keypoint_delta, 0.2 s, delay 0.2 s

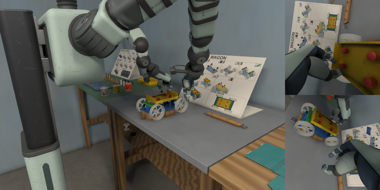R 168 232 738, -1 100 0, 1 0 100, 13, tips 12 21 105, 13 57 105, 5 37 62, -9 34 55. L 105 264 955, 5 93 36, -100 7 -5, 10, tips 13 -23 104, 13 -56 105, 5 -37 62, -9 -34 55. Base. Camera 374, -1 28 96, 100 4 0

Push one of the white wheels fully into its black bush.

R512504514475499499483499508t500497500i499503500m500500500r500500500 L500500500t500500500i500500500m500501499r500500500 B500500500
